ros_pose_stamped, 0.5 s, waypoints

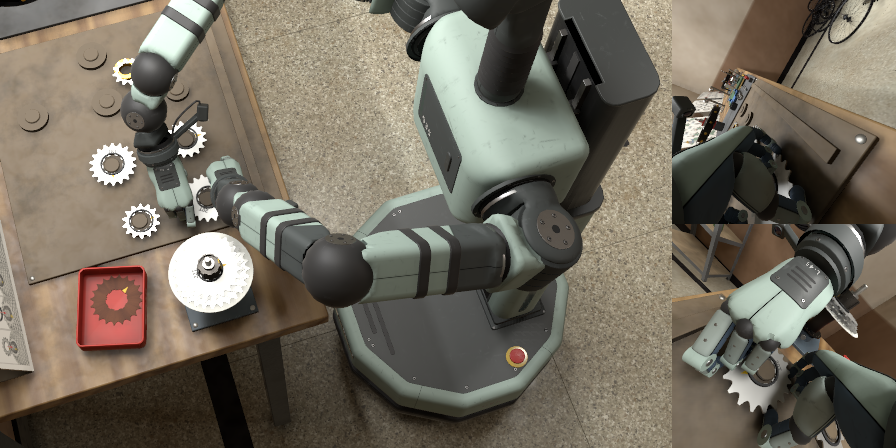R 506 -112 857, -9 -2 -100, 5 100 -2, 31, tips 13 10 91, 13 70 92, 5 37 63, -8 34 56. L 436 -106 857, 12 0 -99, 7 100 1, 31, tips 13 -9 91, 13 -69 92, 5 -37 62, -8 -34 56. Base. Camera 506 592 2453, -13 -35 -93, -95 31 1
right_pose: {position: {x: 0.5062, y: -0.1117, z: 0.8574}, orientation: {x: -0.028, y: -0.999, z: 0.010, w: 0.044}}
right_gripper: {position: 0.0310}
right_thumb: {thumb_x: 0.0127, thumb_y: 0.0097, thumb_z: 0.0908}
right_index: {index_x: 0.0126, index_y: 0.0697, index_z: 0.0919}
right_middle: {middle_x: 0.0052, middle_y: 0.0368, middle_z: 0.0626}
right_ring: {ring_x: -0.0083, ring_y: 0.0339, ring_z: 0.0557}
left_pose: {position: {x: 0.4361, y: -0.1065, z: 0.8572}, orientation: {x: 0.035, y: 0.998, z: 0.002, w: 0.060}}
left_gripper: {position: 0.0310}
left_thumb: {thumb_x: 0.0131, thumb_y: -0.0092, thumb_z: 0.0909}
left_index: {index_x: 0.0127, index_y: -0.0688, index_z: 0.0916}
left_middle: {middle_x: 0.0048, middle_y: -0.0367, middle_z: 0.0622}
left_ring: {ring_x: -0.0085, ring_y: -0.0339, ring_z: 0.0556}
base: {forward: 0.0000, left: 0.0000, turn_left: 0.000}

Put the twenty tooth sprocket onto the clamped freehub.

right_pose: {position: {x: 0.5033, y: -0.1113, z: 0.8569}, orientation: {x: -0.027, y: -0.987, z: 0.005, w: 0.158}}
right_thumb: {thumb_x: 0.0130, thumb_y: 0.0097, thumb_z: 0.0907}
right_index: {index_x: 0.0126, index_y: 0.0677, index_z: 0.0909}
right_middle: {middle_x: 0.0052, middle_y: 0.0373, middle_z: 0.0623}
right_ring: {ring_x: -0.0088, ring_y: 0.0339, ring_z: 0.0553}
left_pose: {position: {x: 0.4395, y: -0.1064, z: 0.8573}, orientation: {x: 0.035, y: 0.985, z: -0.001, w: 0.171}}
left_gripper: {position: 0.0302}
left_thumb: {thumb_x: 0.0129, thumb_y: -0.0096, thumb_z: 0.0905}
left_index: {index_x: 0.0128, index_y: -0.0688, index_z: 0.0912}
left_middle: {middle_x: 0.0048, middle_y: -0.0367, middle_z: 0.0623}
left_ring: {ring_x: -0.0085, ring_y: -0.0333, ring_z: 0.0560}
base: {forward: 0.0001, left: 0.0000, turn_left: 0.000}
